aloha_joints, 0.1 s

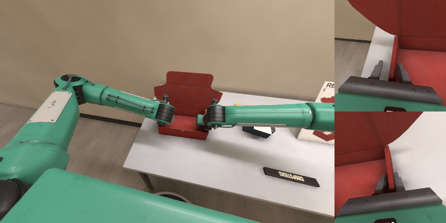R joints 94 34 -111 118 -126 68 -89, 568 -103 21, 48 5 -88, 7 -100 -1, 24. L joints 87 33 -104 122 46 -96 90, 550 147 37, 55 27 -79, 5 -96 -29, 43. Torso joints 506. Base. Camera 132 16 539, 68 15 -72, 21 -98 0
[1.518, 0.580, -1.816, 2.124, 0.804, -1.667, 1.564, 0.39, 1.644, 0.595, -1.944, 2.058, -2.207, 1.196, -1.559, 0.22, 0.506, 0.000, 0.000, 0.000]

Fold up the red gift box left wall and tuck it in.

[1.500, 0.576, -1.823, 2.109, 0.791, -1.661, 1.566, 0.39, 1.618, 0.593, -1.962, 2.060, -2.284, 1.193, -1.517, 0.22, 0.505, 0.000, 0.000, 0.000]
